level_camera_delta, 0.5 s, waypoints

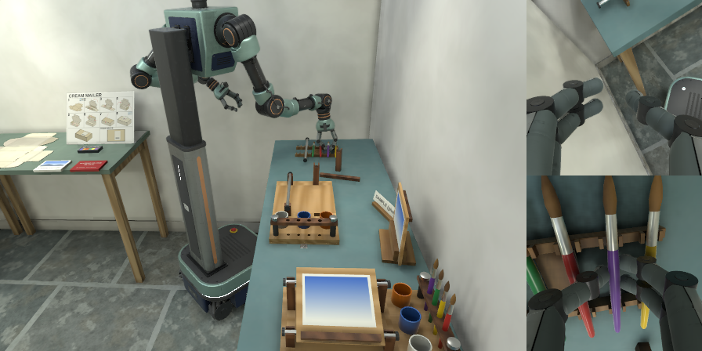R 280 739 1610, 13 98 -12, 97 -15 -17, 6, tips 0 -12 145, 12 11 146, -12 11 147. L -177 575 1840, 70 70 -17, -53 34 -78, 22, tips 0 20 146, 12 -19 147, -12 -19 146. Base. Camera 767, -3 48 88, 100 6 0

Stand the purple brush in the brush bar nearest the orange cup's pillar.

R498473488495490501494t500520490i500485493m500484492 L500500500500500500499t500500500i500500500m500500500 B500499500
